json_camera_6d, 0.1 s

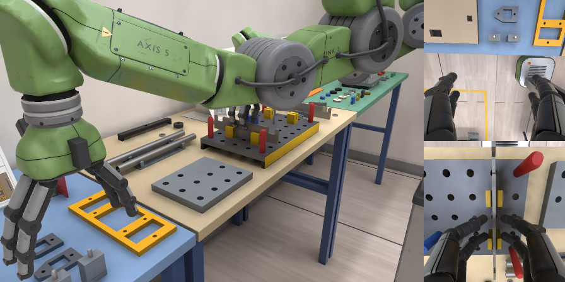R 105 -57 1102, 1 93 37, -61 29 -73, 22, tips 19 -19 147, 18 19 146, -18 19 147, -18 -19 147. L -175 114 440, 1 93 38, 63 -30 72, 126, tips 18 74 147, 18 -74 147, -18 -74 147, -18 74 147. Base. Camera 1322, -1 -93 -38
{"right": {"position": [0.105, -0.057, 1.102], "rotation": [0.791, 0.220, -0.571, -0.612, 0.293, -0.735], "gripper": 0.022, "thumb": [0.019, -0.019, 0.147], "index": [0.018, 0.019, 0.146], "middle": [-0.018, 0.019, 0.147], "ring": [-0.018, -0.019, 0.147]}, "left": {"position": [-0.175, 0.114, 0.440], "rotation": [-0.780, -0.228, 0.583, 0.626, -0.301, 0.719], "gripper": 0.126, "thumb": [0.018, 0.074, 0.147], "index": [0.018, -0.074, 0.147], "middle": [-0.018, -0.074, 0.147], "ring": [-0.018, 0.074, 0.147]}, "base": [0.000, 0.000, 0.000]}

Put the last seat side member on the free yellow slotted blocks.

{"right": {"position": [0.105, -0.080, 1.095], "rotation": [0.791, 0.221, -0.571, -0.612, 0.294, -0.734], "gripper": 0.022, "thumb": [0.019, -0.019, 0.147], "index": [0.018, 0.019, 0.146], "middle": [-0.018, 0.020, 0.147], "ring": [-0.018, -0.019, 0.147]}, "left": {"position": [-0.174, 0.114, 0.439], "rotation": [-0.780, -0.228, 0.583, 0.626, -0.300, 0.720], "gripper": 0.126, "thumb": [0.018, 0.074, 0.147], "index": [0.018, -0.074, 0.147], "middle": [-0.018, -0.074, 0.147], "ring": [-0.018, 0.074, 0.147]}, "base": [0.000, 0.000, 0.000]}
